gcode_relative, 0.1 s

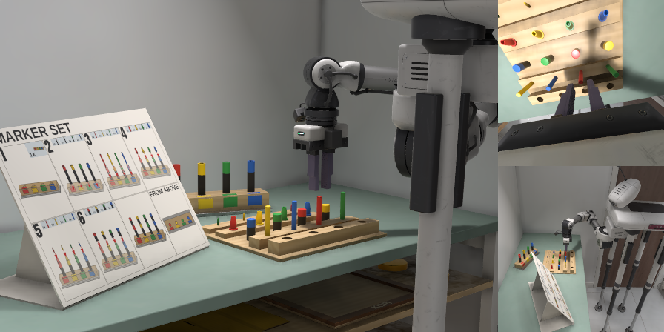R 546 -49 112, 0 1 -100, -1 -100 -1, 24. Base. Camera -597 1136 429, 74 -65 -17, -66 -76 1

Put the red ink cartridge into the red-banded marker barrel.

G91 G1 X0.0 Y0.0 Z-2.5
